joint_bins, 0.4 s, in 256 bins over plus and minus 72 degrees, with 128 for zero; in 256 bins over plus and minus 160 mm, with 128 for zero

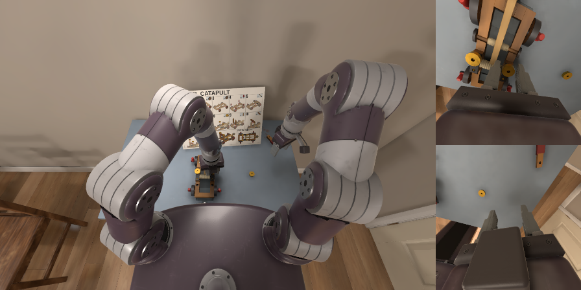R joints 12 17 25 109 1 30 -44, 395 -260 171, 0 1 -100, 52 -85 -1, 53. L joints -30 24 41 102 0 14 -139, 340 25 71, 0 0 -100, 18 -98 0, 34. Torso joints 744. Base. Head 0 57. Camera 12 -1 806, 54 0 -84, 0 -100 0

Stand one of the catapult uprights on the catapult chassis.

128 128 128 128 128 128 128 143 128 127 127 129 128 129 128 93 128 128 128 128 128 128
